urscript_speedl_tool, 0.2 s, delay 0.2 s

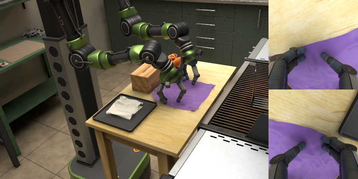R 88 670 1024, 1 100 0, -99 1 16, 37, tips 0 -27 146, 12 27 146, -12 27 146. L 188 670 1179, 0 100 0, 51 0 -86, 37, tips 0 27 146, 12 -26 146, -12 -26 146. Base. Camera 687, -6 51 86, 99 11 0

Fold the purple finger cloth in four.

speedl(in_tool([0.000, 0.000, 0.000, 0.00, 0.00, 0.00]), a=5) # right
rq_move(206) # right
set_thumb([0.000, 0.013, 0.000]) # right
set_index([0.000, -0.006, 0.000]) # right
set_middle([0.000, -0.007, 0.000]) # right
speedl(in_tool([0.001, 0.001, -0.002, -0.01, 0.00, 0.00]), a=5) # left
rq_move(208) # left
set_thumb([0.000, -0.013, 0.000]) # left
set_index([0.000, 0.016, -0.001]) # left
set_middle([0.000, 0.007, 0.000]) # left
set_base([0.000, 0.000, 0.00])
